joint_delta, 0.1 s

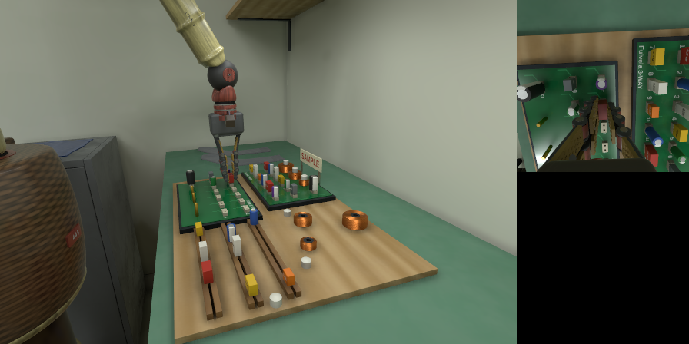R joints -20 26 32 90 -1 31 -75, 564 193 64, 0 -1 -100, 99 10 0, 14. Torso joints 263. Camera 511 -604 325, 16 94 -31, 98 -18 -4

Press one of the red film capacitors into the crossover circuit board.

R500507503497500493500487
